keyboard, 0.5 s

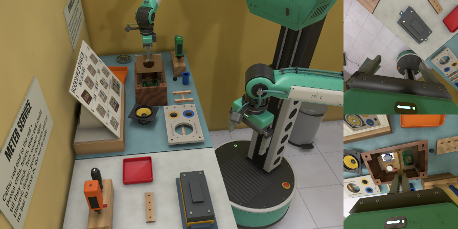R -129 741 1333, 0 100 0, -11 0 99, 8. L 218 630 618, 0 100 0, -60 0 80, 110. Base. Camera 963, -1 65 76, 100 1 0

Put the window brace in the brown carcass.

R> d1 f8 x8
